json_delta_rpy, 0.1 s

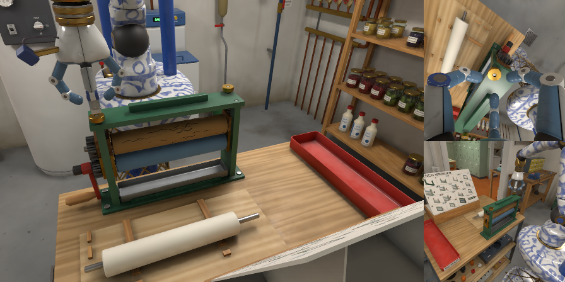R 443 -135 276, 0 0 -100, -100 -1 0, 46, tips 0 -31 132, 27 15 133, -27 15 133. Base. Camera 987 -124 519, -77 34 -54, 39 92 2

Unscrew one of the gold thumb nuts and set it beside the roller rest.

{"arm": {"position": {"x": 0.8, "y": -0.1, "z": -9.3}, "grip": 0.33}}
